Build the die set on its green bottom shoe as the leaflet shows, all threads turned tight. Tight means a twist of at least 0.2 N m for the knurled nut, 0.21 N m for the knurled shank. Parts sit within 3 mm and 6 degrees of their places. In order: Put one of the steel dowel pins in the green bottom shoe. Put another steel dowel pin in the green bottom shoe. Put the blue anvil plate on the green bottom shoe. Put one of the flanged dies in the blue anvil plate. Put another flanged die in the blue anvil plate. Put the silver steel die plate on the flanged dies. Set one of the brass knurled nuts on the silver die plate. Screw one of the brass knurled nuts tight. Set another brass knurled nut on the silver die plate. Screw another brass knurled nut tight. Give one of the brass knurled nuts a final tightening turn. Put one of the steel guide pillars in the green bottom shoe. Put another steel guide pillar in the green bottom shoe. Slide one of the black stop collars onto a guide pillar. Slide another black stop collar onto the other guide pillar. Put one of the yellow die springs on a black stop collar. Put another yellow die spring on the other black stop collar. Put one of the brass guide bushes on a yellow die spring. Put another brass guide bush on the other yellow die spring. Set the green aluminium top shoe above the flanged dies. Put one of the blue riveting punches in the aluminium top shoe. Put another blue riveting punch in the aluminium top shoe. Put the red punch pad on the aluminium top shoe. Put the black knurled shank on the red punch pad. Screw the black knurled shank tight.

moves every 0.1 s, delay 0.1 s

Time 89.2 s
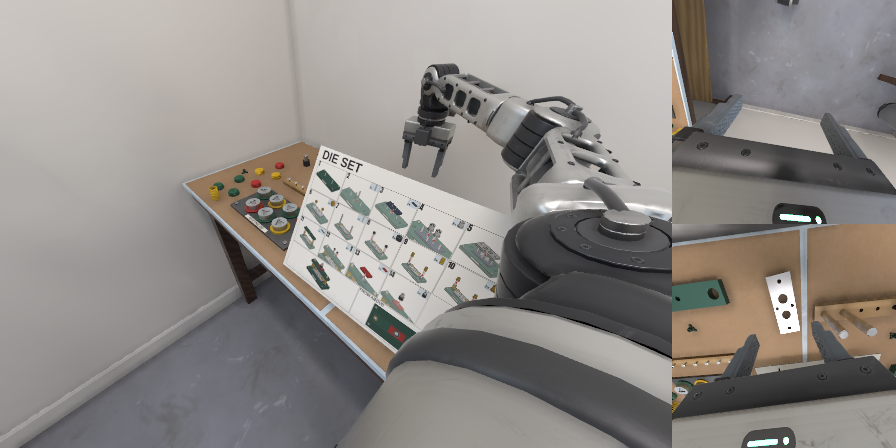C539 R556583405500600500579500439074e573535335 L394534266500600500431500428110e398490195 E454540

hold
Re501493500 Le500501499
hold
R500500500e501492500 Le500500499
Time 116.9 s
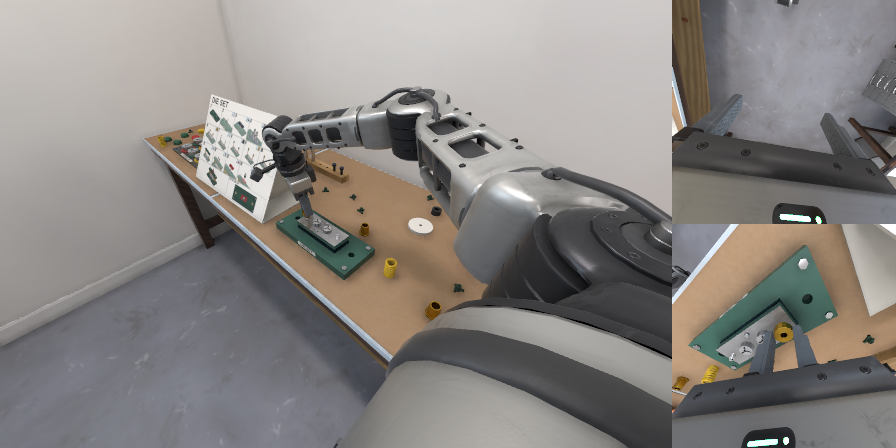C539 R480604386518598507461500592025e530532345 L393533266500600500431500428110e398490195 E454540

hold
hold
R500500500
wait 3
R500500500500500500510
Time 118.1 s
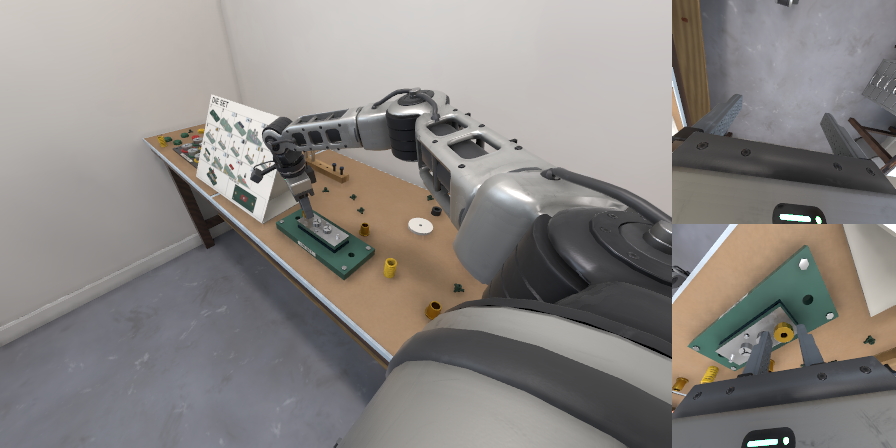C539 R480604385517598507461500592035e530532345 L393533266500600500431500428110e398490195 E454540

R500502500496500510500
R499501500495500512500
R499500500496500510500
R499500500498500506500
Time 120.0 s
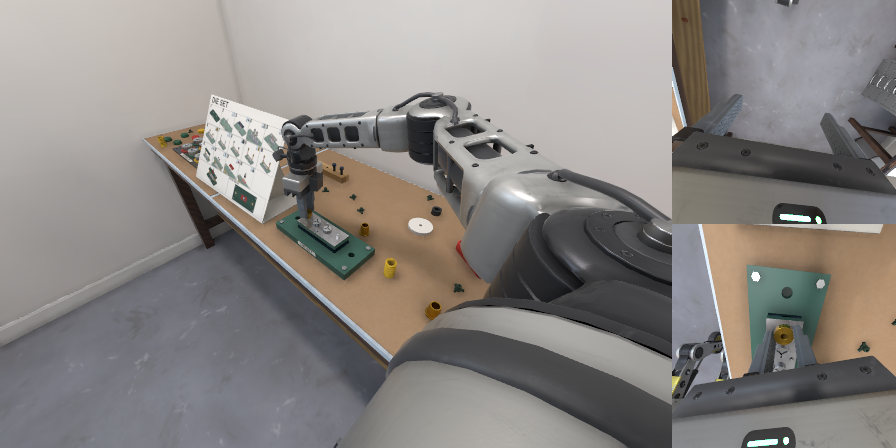C539 R479604385500600500552500585026e537534345 L394533266500600500431500428110e398490195 E454540

R500500500500556500500
R500500500500556500500
R500501500500556500500
R500501500500556500500
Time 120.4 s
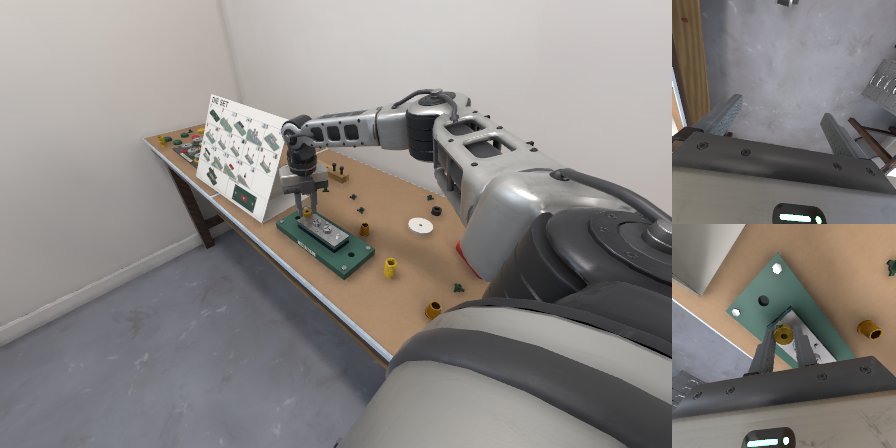C539 R480604385500600500600500509026e537533345 L393533266500600500431500428110e398490195 E454540

R500501500500557500500
R500501500500556500500
R500501500500556500500e499496501
R500501500500556500500
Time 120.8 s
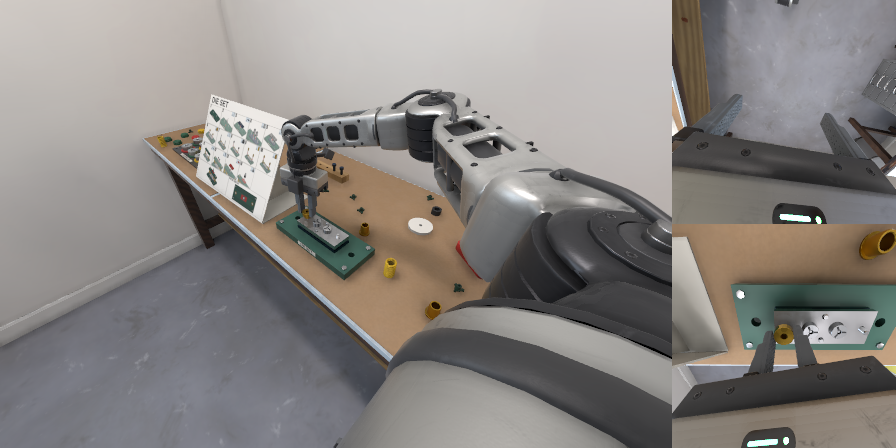C539 R480604386500600500573500432026e537532345 L394533266500600500431500428110e398490195 E454540

R500501500500556500500
R500501500500556500500
R500501500500552500500
R500501500500533500500
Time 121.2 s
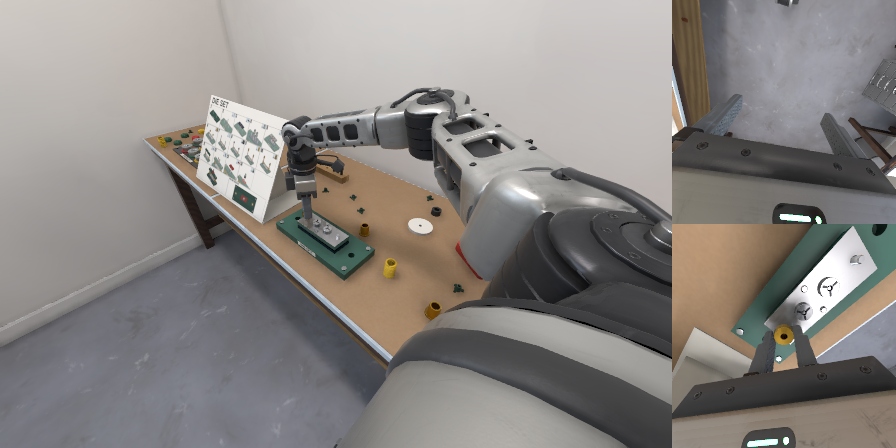C539 R480605385500600500500500400026e536532345 L394534266500600500431500428110e398490195 E454540

R500501500500513500500
hold
hold
R500501500500498500510
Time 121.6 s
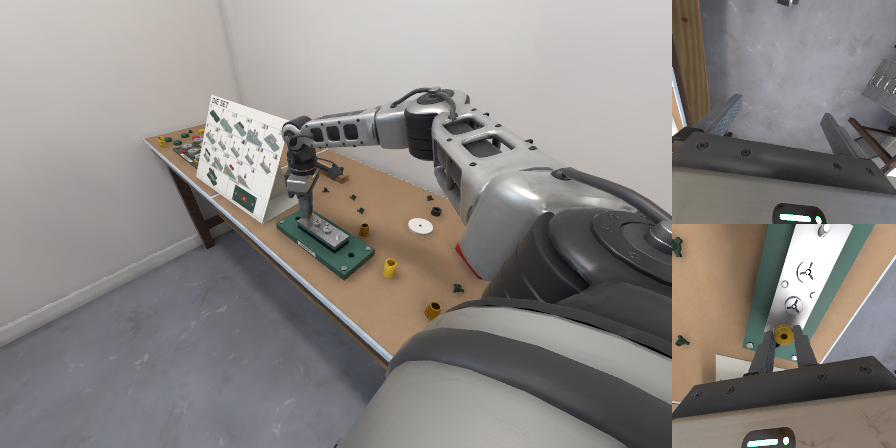C539 R480605385500600500479500402026e537532345 L393534266500600500431500428110e398490195 E454540

R500500500500493500500
R500500500500474500500
R500500500500455500500
R500500500500446500500
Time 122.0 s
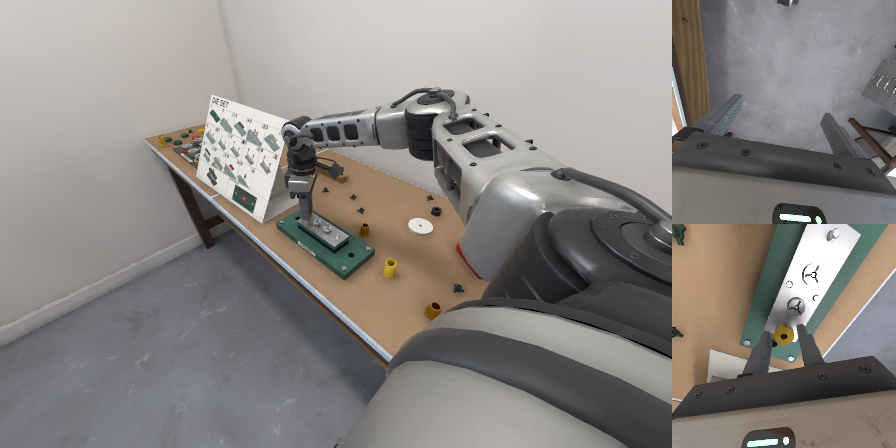C539 R480605385500600500497500400036e537532345 L393534266500600500431500428110e398490195 E454540

R500499501500444500500e500499501
R500500501500443500500
R499500500500443500500
R500500500500444500500
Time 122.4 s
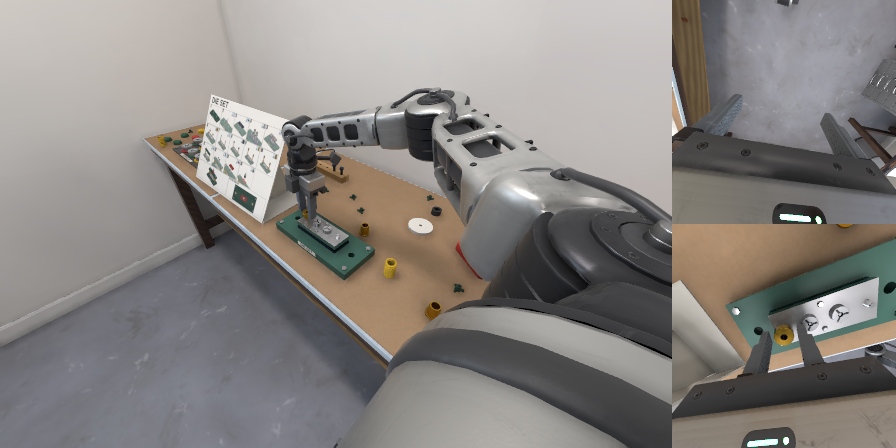C539 R480605386500600500571500429036e537533345 L393534266500600500431500428110e398490195 E454540

R500499500500444500500
R500500500500444500500
R500500500500443500500
R500500500500443500500e501497500
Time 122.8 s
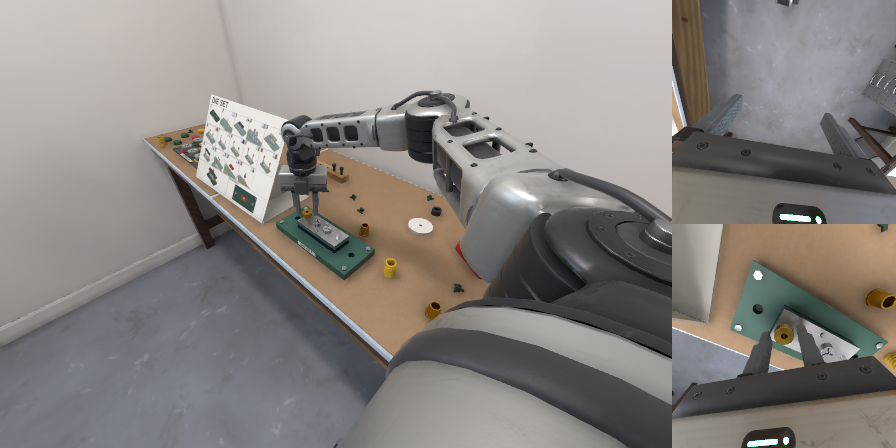C539 R479605385500600500599500516036e537534345 L394534266500600500431500428110e398490195 E454540

R500500500500444500500
R499500500500444500500
R500500500499444500500
R500500500499444500500
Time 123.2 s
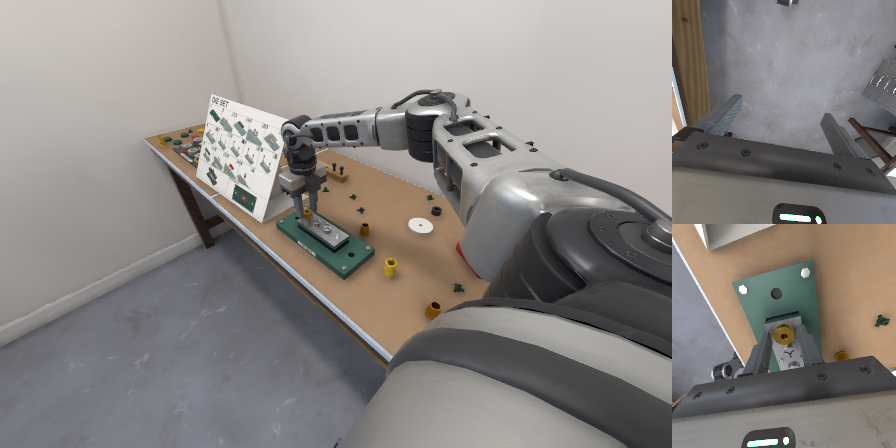C539 R479604385500600500563499578036e537533345 L393533266500600500431500428110e398490195 E454540

R500500500500444500500
R500500500500443500500
R500500500500443500500
R500500500500444500500
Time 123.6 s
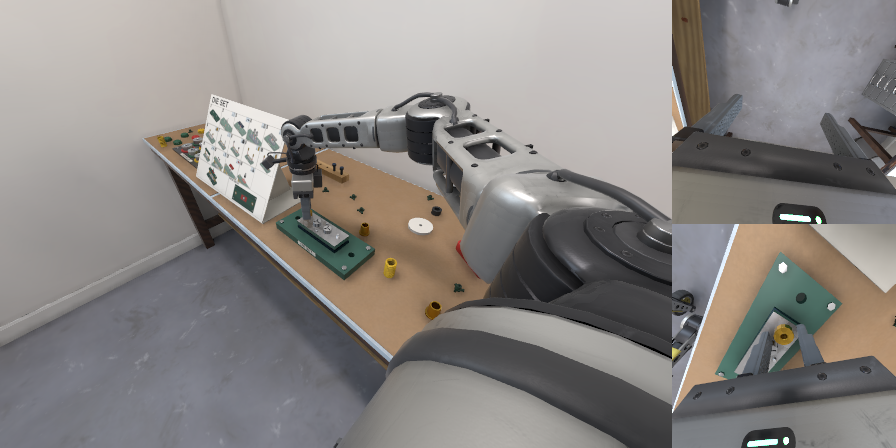C539 R479604385500600500484500599036e537534345 L394533266500600500431500428110e398490195 E454540

R500500500500444500500
R500500500500444500500e501498500
R500500500500444500500
R500499500499444500500
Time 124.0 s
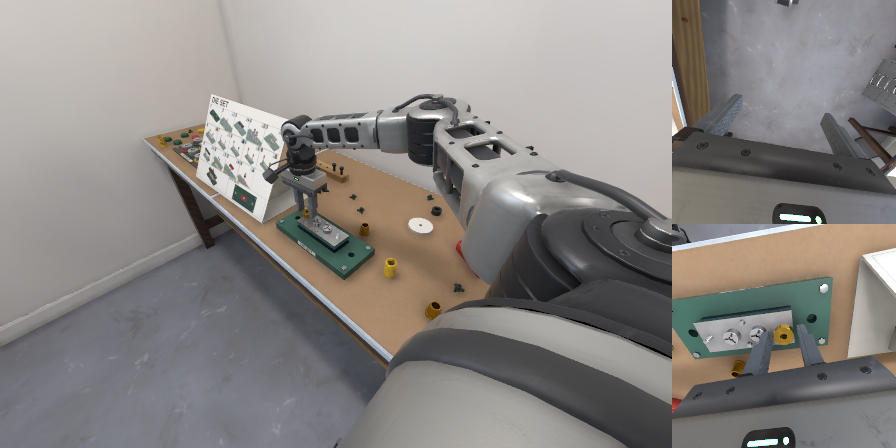C539 R479604385500600501411500546036e537534345 L393533266500600500431500428110e398490195 E454540

R500499500499443500500
R500500500500443500500
R500500500500447500500
R500500500500465500500
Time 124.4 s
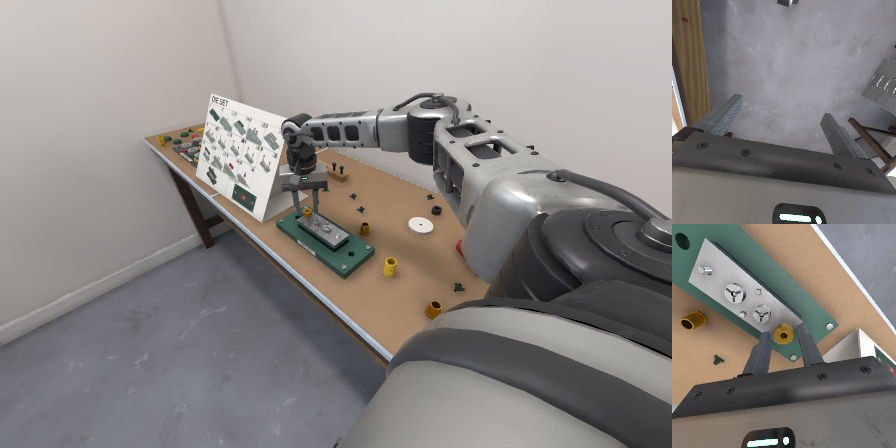C539 R479604385500600500403500474036e537534345 L393533266500600500431500428110e398490195 E454540

R500501500500486500464
R500501500500500500500
R500500500500509500500
R500500500500528500500e499496500
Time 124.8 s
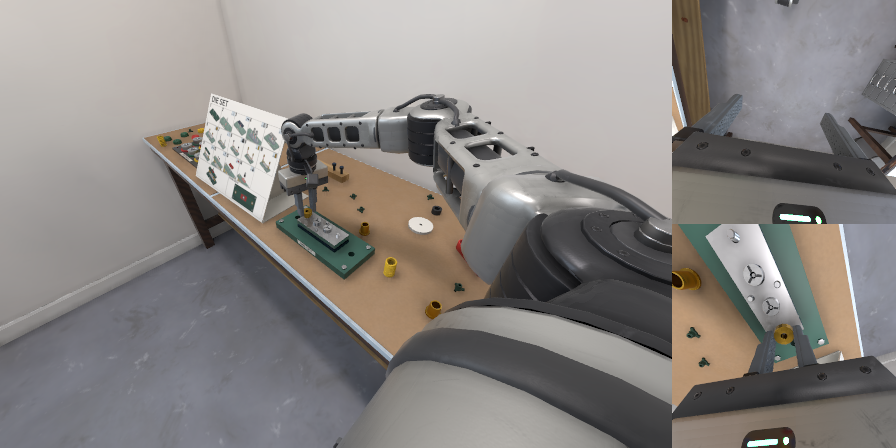C539 R479604385500600500415500448026e538535345 L394533266500600500431500428110e398490195 E454540

R500500500500546500500
R500500500500554500500
R500500500500556500500
R500500500500557500500
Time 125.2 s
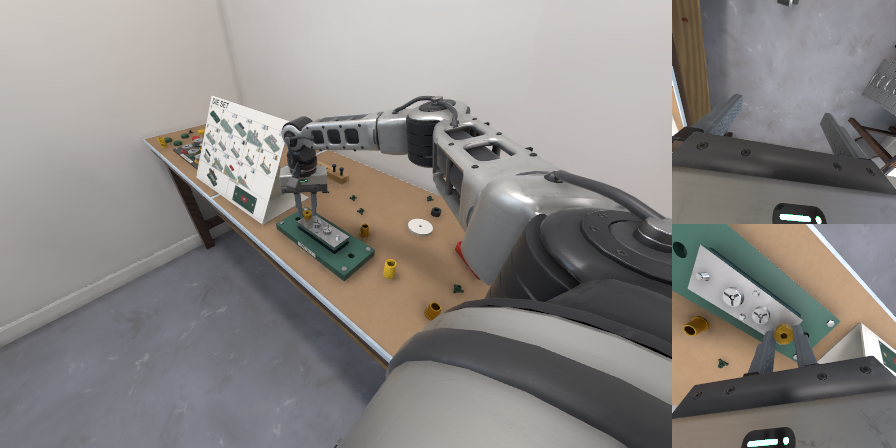C539 R479605386500600500400500501026e537535345 L394534266500600500431500428110e398490195 E454540

R500500500500557500500
R500500500500556500500
R500500500500556500500e500495500
R500500500500556500500
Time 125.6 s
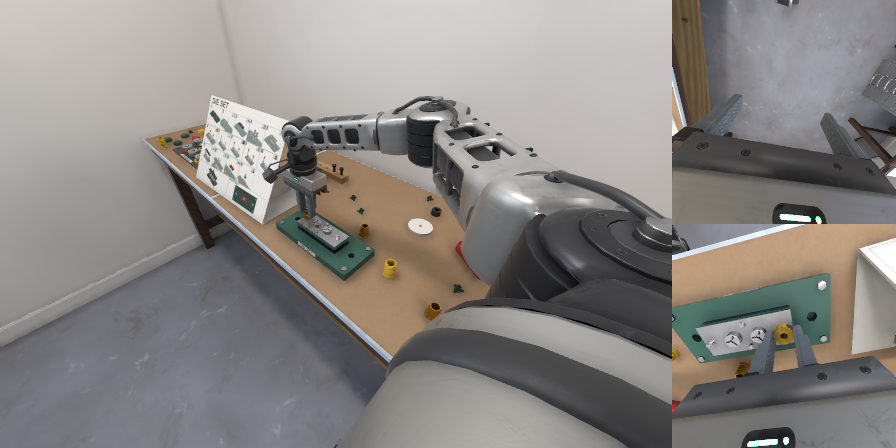C539 R480605385500600500434500575026e537535345 L393534266500600500431500428110e398490195 E454540

R500500500500556500500
R500500500500557500500
R500500500500557500500
R500500500500556500500
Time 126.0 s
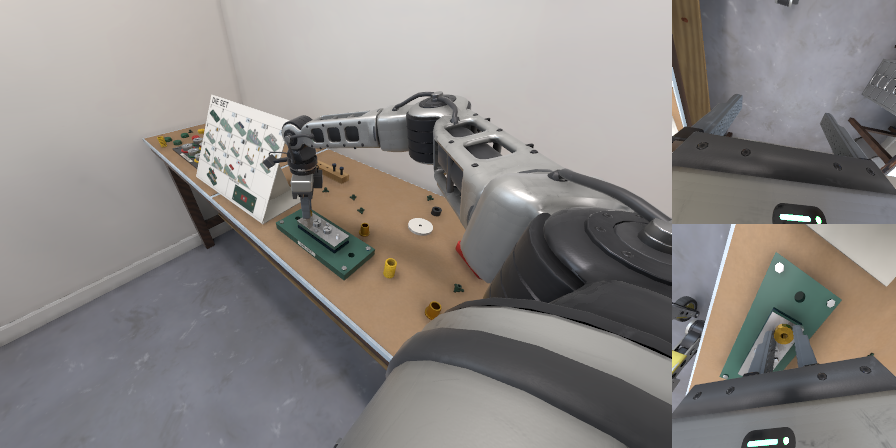C539 R480605385500600500512500599026e537534345 L393534266500600500431500428110e398490195 E454540

R500500500500556500500
R500500500500557500500
R500500500500557500500
R500500500500556500500e498497501
